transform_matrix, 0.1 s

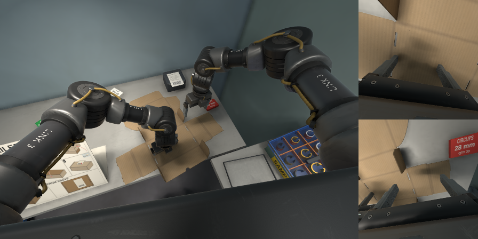R 568 -161 113, -2 7 -100, 33 -94 -8, 109. L 431 17 17, 19 8 -98, 36 -93 0, 100. Base. Head -9 57. Camera 116 -11 756, 54 -8 -84, -15 -99 0
right matrix: 0.942 0.334 -0.019 0.568 0.335 -0.940 0.073 -0.161 0.006 -0.075 -0.997 0.113; gripper: 0.109
left matrix: 0.911 0.363 0.195 0.431 0.356 -0.932 0.076 0.017 0.209 0.000 -0.978 0.017; gripper: 0.100
base: 0.000 0.000 0.000
head: -0.149 1.001

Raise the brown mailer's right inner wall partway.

right matrix: 0.950 0.313 -0.014 0.553 0.313 -0.948 0.047 -0.201 0.001 -0.049 -0.999 0.106; gripper: 0.110
left matrix: 0.926 0.322 0.198 0.434 0.314 -0.947 0.067 0.016 0.209 0.000 -0.978 0.010
